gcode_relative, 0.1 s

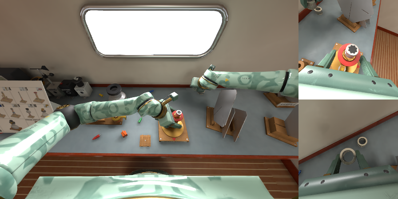R 603 -308 115, 59 -16 -79, -27 -96 0, 45. L 369 -132 128, 11 -69 -72, -99 -16 0, 74. Base. Head 0 52. Camera 140 0 571, 62 0 -79, 0 -100 0

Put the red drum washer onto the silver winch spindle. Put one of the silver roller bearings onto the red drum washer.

T1 G91 G1 X0.0 Y0.0 Z0.0 A0.0 B0.0 C0.0 S35.0
T2 G91 G1 X-0.4 Y0.0 Z5.9 A-1.6 B-0.5 C0.0 S74.5
